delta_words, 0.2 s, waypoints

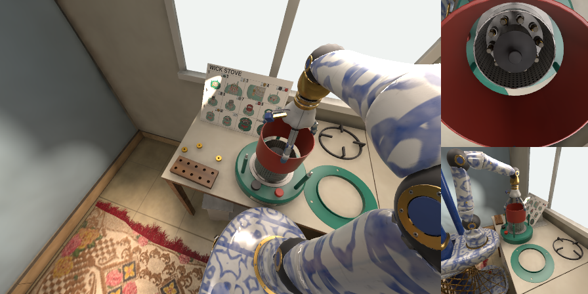R 219 442 335, 1 100 0, 32 0 95, 142, tips 0 -91 140, 79 46 140, -79 45 140. Base. Camera 1515, 0 83 56, 100 1 0

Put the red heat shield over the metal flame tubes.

R down 5 tipaway 0t500521507i470481510m526484509 B500500500
